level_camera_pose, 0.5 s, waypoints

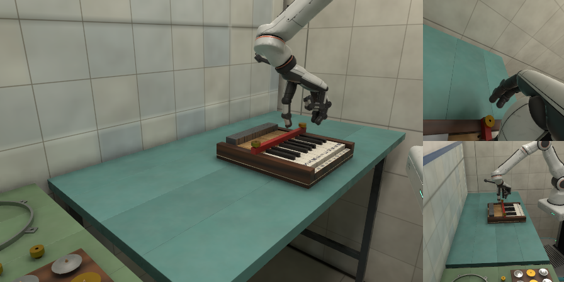R 301 254 978, 3 100 1, 96 -4 28, 82, tips 21 16 177, 34 120 178, 9 119 178, -14 57 94, -30 56 85. Base. Camera 350, 0 31 95, 100 1 0
R575563495503600501596496528082t500500500i500500500m500500500r500500500l500500500 B500500500

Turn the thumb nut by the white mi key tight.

R575564495503600501596496528044t500517500i500476500m500477500
